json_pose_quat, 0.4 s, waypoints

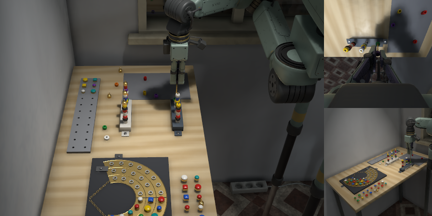R 552 -133 930, 0 0 -100, 0 -100 0, 8. Camera 652 953 1731, -4 -76 -65, -100 3 2
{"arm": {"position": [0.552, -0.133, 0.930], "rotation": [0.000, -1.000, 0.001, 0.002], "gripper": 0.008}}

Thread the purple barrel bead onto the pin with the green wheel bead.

{"arm": {"position": [0.551, -0.133, 0.898], "rotation": [0.000, -1.000, 0.003, 0.001], "gripper": 0.000}}
